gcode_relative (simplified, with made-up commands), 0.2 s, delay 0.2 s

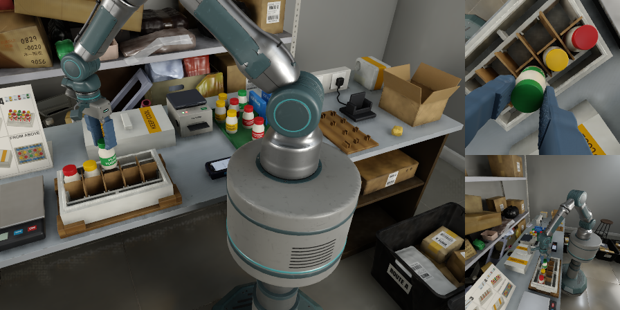R 330 501 188, 1 0 -100, 71 70 1, 37. Base. Camera -651 340 790, 79 -21 -58, -25 -97 1

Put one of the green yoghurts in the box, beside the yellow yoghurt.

G91 G1 X0.1 Y0.8 Z-24.9 A0.0 B0.0 C0.0 S29.7
